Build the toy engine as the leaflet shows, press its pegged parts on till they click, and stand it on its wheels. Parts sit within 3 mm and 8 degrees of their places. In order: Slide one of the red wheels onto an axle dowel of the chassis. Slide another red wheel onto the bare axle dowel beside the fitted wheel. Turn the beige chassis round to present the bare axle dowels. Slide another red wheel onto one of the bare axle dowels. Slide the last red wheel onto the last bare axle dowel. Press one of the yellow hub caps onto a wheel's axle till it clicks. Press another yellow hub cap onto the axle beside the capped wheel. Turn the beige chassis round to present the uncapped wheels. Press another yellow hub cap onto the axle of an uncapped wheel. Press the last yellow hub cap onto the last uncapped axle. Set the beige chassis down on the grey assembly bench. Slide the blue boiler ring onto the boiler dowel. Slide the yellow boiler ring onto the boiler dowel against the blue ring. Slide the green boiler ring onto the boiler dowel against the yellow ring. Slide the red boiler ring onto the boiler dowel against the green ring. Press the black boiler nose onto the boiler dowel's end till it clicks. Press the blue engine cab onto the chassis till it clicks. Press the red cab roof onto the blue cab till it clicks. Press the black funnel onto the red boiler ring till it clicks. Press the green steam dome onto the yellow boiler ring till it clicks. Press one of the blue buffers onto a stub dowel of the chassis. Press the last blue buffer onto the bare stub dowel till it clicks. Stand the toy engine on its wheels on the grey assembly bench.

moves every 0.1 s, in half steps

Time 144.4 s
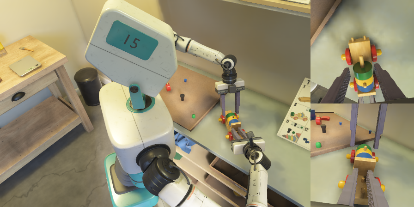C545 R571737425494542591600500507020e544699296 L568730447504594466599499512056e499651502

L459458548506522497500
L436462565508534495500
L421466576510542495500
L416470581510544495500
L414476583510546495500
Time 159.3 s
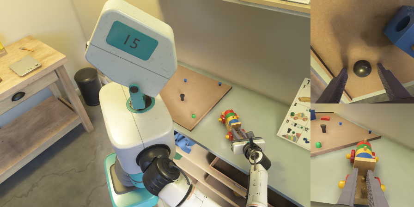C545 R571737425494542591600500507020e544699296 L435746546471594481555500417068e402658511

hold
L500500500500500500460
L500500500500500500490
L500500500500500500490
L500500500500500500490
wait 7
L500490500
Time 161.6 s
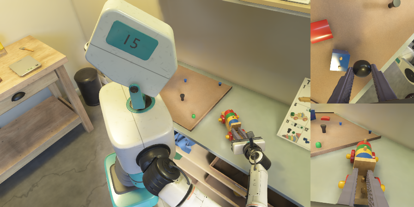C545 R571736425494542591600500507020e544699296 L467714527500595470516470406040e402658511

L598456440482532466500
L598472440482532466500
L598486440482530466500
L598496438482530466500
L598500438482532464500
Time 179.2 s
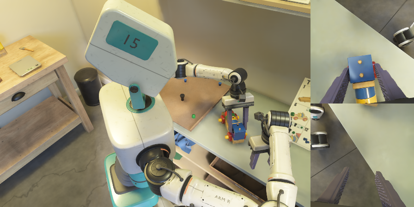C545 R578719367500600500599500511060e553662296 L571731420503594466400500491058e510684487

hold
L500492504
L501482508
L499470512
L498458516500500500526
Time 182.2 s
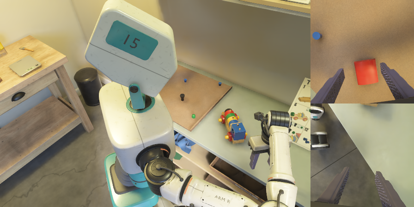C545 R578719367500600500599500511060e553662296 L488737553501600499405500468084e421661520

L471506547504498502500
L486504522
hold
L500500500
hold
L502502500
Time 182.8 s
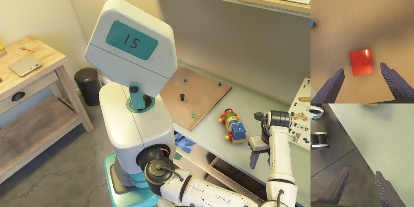C545 R578720367500600500599500511060e553662296 L485738558500600500405500468084e420661520

L502510498
L500522498
L500534498500498500500
L500540498
L500530500
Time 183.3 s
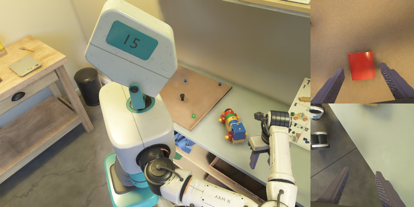C545 R578720367500600500599500511060e553662296 L485745557500600500406500467084e421662520

L500514500
L500504500
L500502500
L500500500500500500460
L500500500500500500460
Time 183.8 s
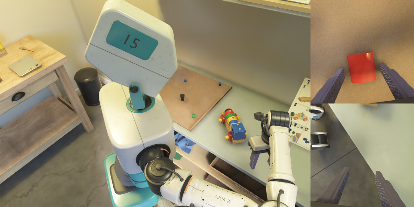C545 R578720367500600500599500511060e553662296 L485747557500600500406500467084e422662521

L500500500500500500460
L500500500500500500460
L500500500500500500490
L500500500500500500490
L500500500500500500490
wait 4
L500492500
L502480496
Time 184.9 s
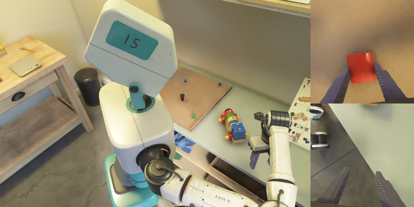C545 R578720367500600500599500511060e553662296 L485746557500600500406500467057e421662521

L512466479500502500500
L526458459
L542456433500502500500
L554458414500504500500
L559458406500506500500
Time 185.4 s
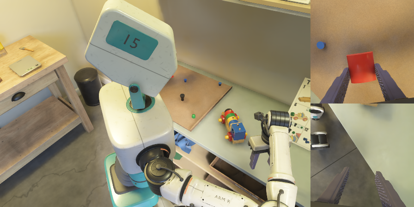C545 R578720367500600500599500511060e553662296 L494735543500600501405500469057e422662521

L559458404498506500500
L559460404498504500500
L561462403498504500500
L560466401498506500500e575528510
L562470401498506500500e587524505
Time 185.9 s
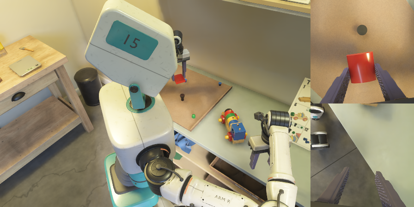C545 R579719367500600500599500511060e553662297 L511724516500600501403500474057e437670524

L562476401500506500500e595524500
L562482399500506500500
L562480397e601508488
L562480397498504500500e597480484
L562482399498506498500e596460476
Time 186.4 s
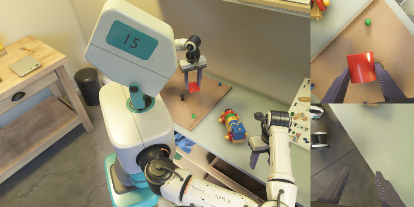C545 R578720367500600500599500511060e553662297 L528718488499600501402499479057e466672522

L564482399498506498500e592458471
L562482399498506498500e596460460
L562484399e591464449
L562490399500504498500e592474438
L562496399500506498500e586488433
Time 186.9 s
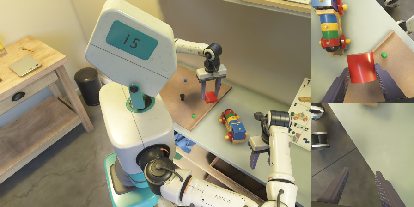C545 R578719367500600500599500511060e553662297 L546714460499600501401500483057e493662509

L564502399498506498500
L564506399498506498500
L564506397500506498500
L562506399500506498500
L553514412
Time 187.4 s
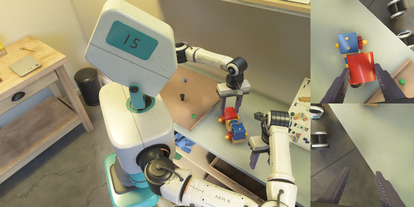C545 R579720367500600500599500511060e553662297 L564715431499600501401499489057e514660485

L543522431498504498500
L528524459
L514522482
L506514495
hold
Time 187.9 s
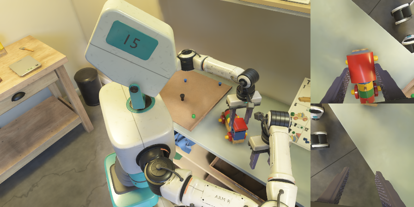C545 R578720367500600500599500511060e553662297 L571720421500600500400500491057e519662474

hold
hold
L500502502
L500504502
L500506502
L500508500
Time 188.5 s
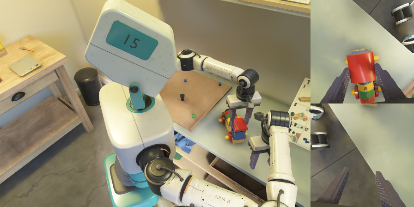C545 R578720367500600500599500511060e553662296 L571721421500600500400500491057e519663474

L500510500
L500510500
L500508500
L500508500
L500506500
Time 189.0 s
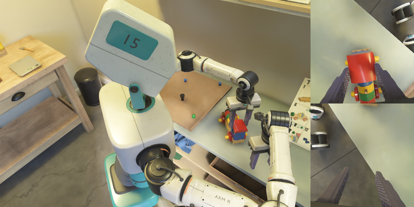C545 R578720367500600500599500511060e553662296 L571724421500600500400500491057e519664474

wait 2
L500506500
L500512500
L500520500
L500526500
L500530502
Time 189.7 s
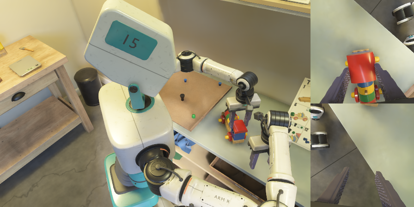C545 R578719367500600500599500511060e553662296 L571724421500600500400500491057e519664475

hold
L500520502
L498508502502500502510
L498506502502500502509
L500506500
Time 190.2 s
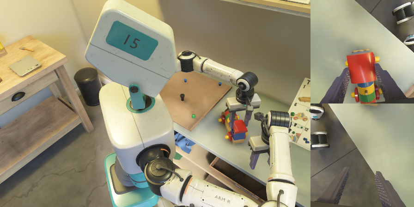C545 R578720367500600500599500511060e553662296 L571724421500600500400500490057e519664475

hold
hold
L500500500
hold
hold
hold
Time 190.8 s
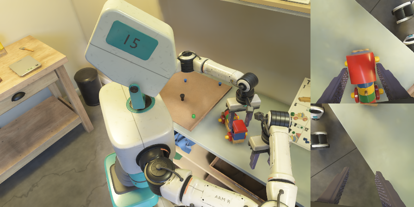C545 R579719367500600500599500511060e553662296 L571725421500600501400500491066e519665474

L500492500
L500484500500500500488
L500468500
L496456504
L484456520498498500500
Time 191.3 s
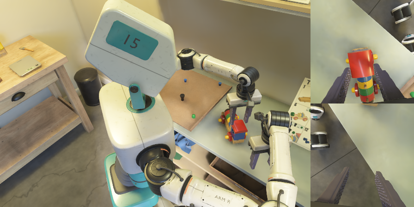C545 R579720367500600500599500511060e553662296 L571717422500600500400500491054e519661474

L470468539496496498500
L452492563496494498500
L440512578496494500500
L434522585494494501500
L430524587494492501500
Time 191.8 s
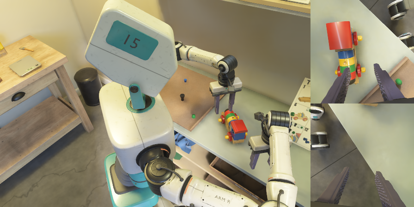C545 R579720367500600500599500511060e553662296 L555717441502600496401502485054e506663496

L430524587494492501500
L430524587494492501500
L430526587494492503500
L432524587496492502500
L432524587496492500500
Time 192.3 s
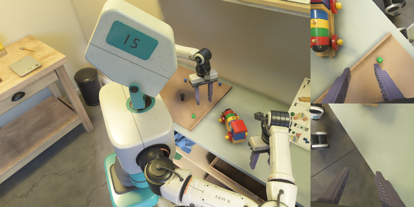C545 R579720367500600500599500511060e553662296 L536724466503599491403501477054e479668517

L432524587494492501500
L433524589494492501500
L434524587496494500500
L436522583496494500500
L441520576496494500500
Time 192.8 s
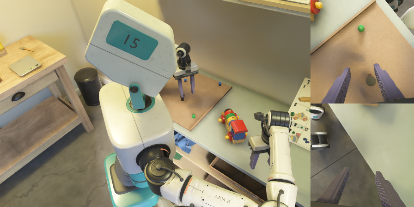C545 R578720367500600500599500511060e553662296 L517730489505599485404500470054e446669525

L455516557496494500500
L471510535498496500500
L488504517
L497500506
hold
hold
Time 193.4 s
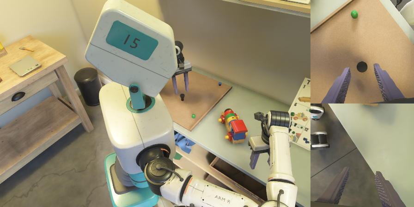C545 R579720367500600500599500511060e553662296 L512732496505599484405500468054e435667524

L502508498
L502516498
L502528496
L502536496
L502534496498498498500
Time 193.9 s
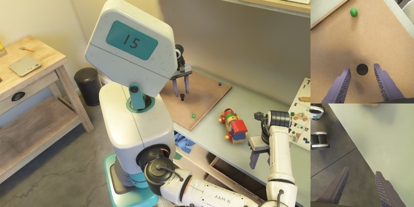C545 R578720367500600500599500511060e553662296 L512738496505599484405500468054e436668524

L500528496
L500518498500500500500
L502510500
hold
hold
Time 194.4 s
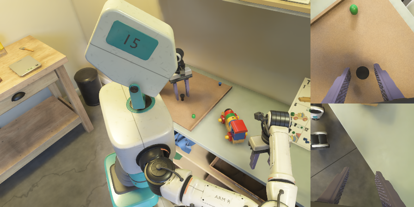C545 R578720367500600500599500511060e553662296 L512742495506598483405500468054e436669524

L498500500500500500460
L500500500500500500460
L500500498500500500460
hold
L500500500500500500460
L500500502500500500474
hold
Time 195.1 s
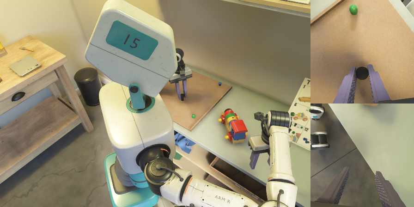C545 R578720367500600500599500511060e553662296 L512742495506598483405500468026e436669524

L500500500
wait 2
L500492500
L504482498
L517472486
L531464473
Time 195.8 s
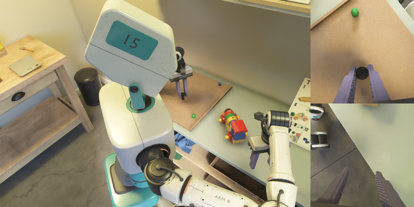C545 R578719367500600500599500511060e553662296 L514739494506598484405500468026e437669524

L554462454e565500505
L570462441500498500500e594502498
L580464434e606504491
L581468429
L583466429500498498500
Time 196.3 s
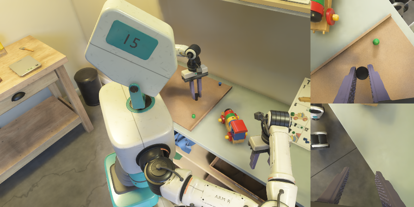C545 R578719367500600500599500511060e553662296 L533729478505599484406500467026e463670523

L584466431
L584466431
L583466429
L583466429500498498500
L582468431
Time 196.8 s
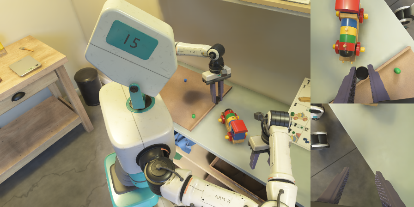C545 R578720367500600500599500511060e553662296 L557719458506599484406500466026e491667510

L569480443
L552496457
L532510475
L515516488
L504512498
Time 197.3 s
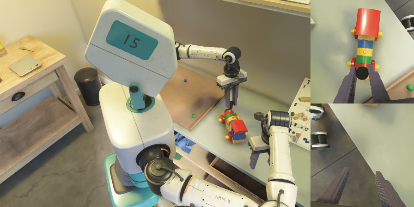C545 R579720367500600500599500511060e553662296 L569718448506598484406500466026e503666500

hold
hold
L500500500
hold
L500504500
L498506500500498502500
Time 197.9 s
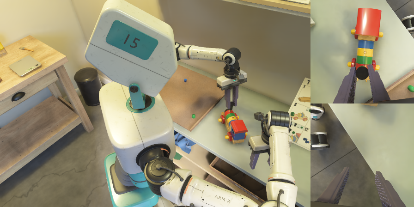C545 R578720367500600500599500511060e553662296 L569719448506598484406500465026e503667500

L498508500
L498510500
L498510500
L500510500
L500510500
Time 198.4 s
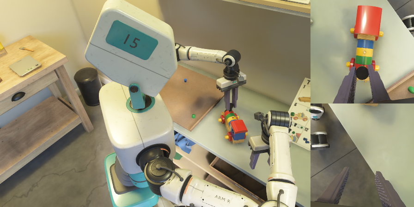C545 R578720367500600500599500511060e553662296 L569722448506599484406500465026e503668500

L500510500
L500508500
L500506500
L500504500
hold
hold
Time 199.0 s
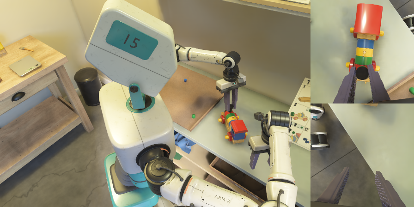C545 R578720367500600500599500511060e553662296 L569724448506599484406500465026e503669500

L500506500
L500514500
L500520500
L498526500
L498530500
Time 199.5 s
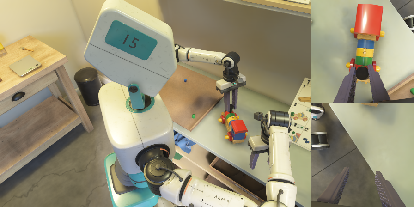C545 R578719367500600500599500511060e553662296 L569724448507598484406501465026e503669500

L498530502
L496520500
L496508500500502504510
L496506500
L498504500
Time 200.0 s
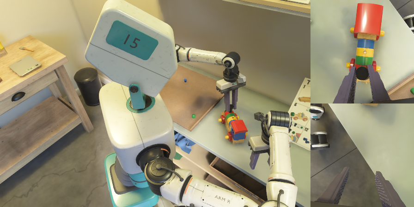C545 R578720367500600500599500511060e553662296 L569724448506598483406500465031e503669500

hold
hold
hold
hold
L498494502
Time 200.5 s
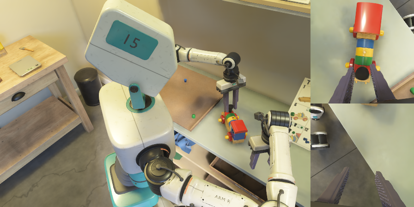C545 R579719367500600500599500511060e553662296 L569725448505598483406499465036e503669500

L498484502
L498468504
L495456509502500500510
L481454514504500502500
L463464516506500503500
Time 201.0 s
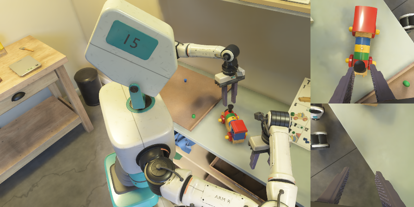C545 R579720367500600500599500511060e553662296 L565715450505599485406500465036e502665501

L438494518513500505500e474480525
L414522521519502506500e467494531
L400538522523502508500e465508532
L394546523523502508500e467510528
L394552523523502510500e470510525
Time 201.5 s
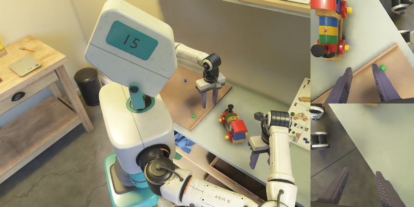C545 R578720367500600500599500511060e553662296 L540723456500600505406501467046e493664509

L400552522523502510500
L421552518517502508500
L447554511511500507500
L473546507506500503500
L490530503
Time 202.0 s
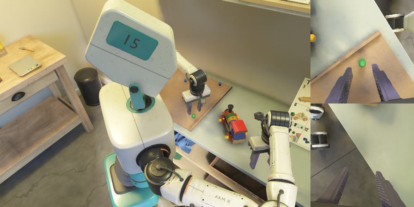C545 R579720367500600500599500511060e553662296 L524736460495598517405501468046e488669512

L498514500
hold
hold
hold
L500512500
L500524502
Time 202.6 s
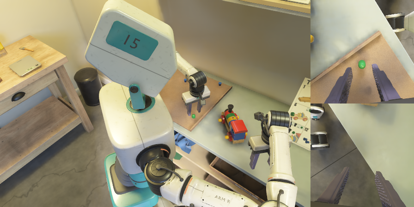C545 R578720367500600500599500511060e553662296 L524738460495598517405500468046e488670512

L500534504
L500538504500500502500
L500530502
L500514502
L498506500
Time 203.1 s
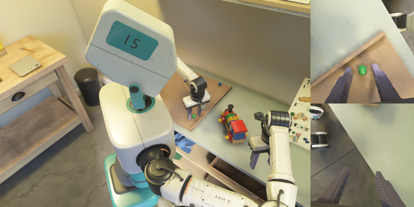C545 R579720367500600500599500511060e553662296 L524746460494598517405499468046e488674512

hold
L500500500
L500498500500500500460
L500500500500500500460
L500500500500500500460
hold
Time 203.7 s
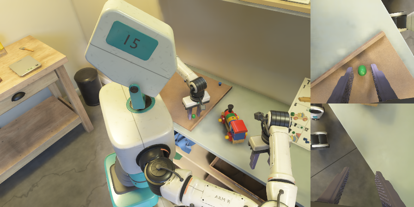C545 R578720367500600500599500511060e553662296 L524746460494598517405499468030e488674512

L500500500500500500460
hold
hold
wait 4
L500492500
L502482500
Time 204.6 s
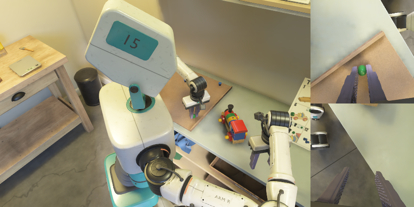C545 R578720367500600500599500511060e553662296 L524745460494598517405500468019e488674512

L504462500
L508444495
L527436485
L548436475e542454474
Re500498498 L569444465500498500500e554444456
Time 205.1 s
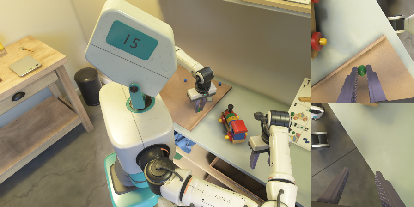C545 R579719367500600500599500511060e553662296 L532729456494598517405499468019e493666509

L584450457e561454446
Re500500502 L590454455500498498500e560450436
L592454455500496498500e555452430
L592454455
L588456457500498496500
